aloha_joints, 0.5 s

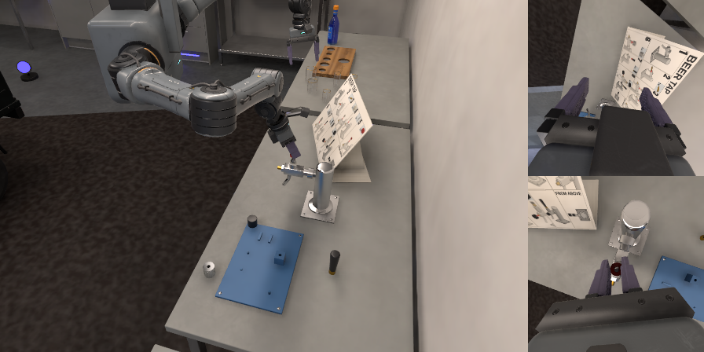R joints 98 47 -106 121 -65 -22 -33, 491 -183 221, 41 9 -91, 23 -97 0, 21. L joints 116 45 -108 95 -80 18 -128, 544 264 353, 12 -11 -99, 99 4 11, 94. Torso joints 542. Base. Camera 415 -1165 942, -2 76 -64, 100 2 -1
[2.031, 0.790, -1.886, 1.655, -1.396, 0.306, -2.242, 1.00, 1.714, 0.828, -1.856, 2.117, -1.140, -0.387, -0.572, 0.23, 0.542, 0.000, 0.000, 0.000]

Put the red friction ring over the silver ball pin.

[2.031, 0.790, -1.886, 1.655, -1.396, 0.306, -2.242, 1.00, 1.690, 0.825, -1.866, 2.109, -1.119, -0.411, -0.585, 0.00, 0.542, 0.000, 0.000, 0.000]
